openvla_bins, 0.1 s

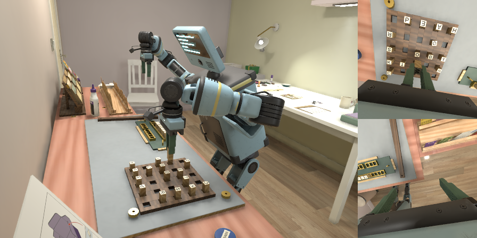R -202 -283 1471, -4 94 35, -39 -33 86, 110. L -29 102 819, -4 94 34, -34 -34 88, 16. Base. Camera 1509, 4 -94 -35

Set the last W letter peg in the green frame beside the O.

128 128 128 128 128 128 255 124 121 145 126 143 132 1 128 128 128
